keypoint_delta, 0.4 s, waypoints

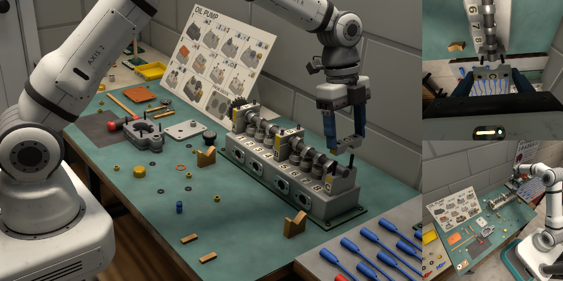R 288 514 950, 15 97 -21, 82 0 58, 75. Base. Camera 709, 1 48 88, 100 -1 0

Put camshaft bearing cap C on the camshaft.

R500508499506500505493500493 B500500500
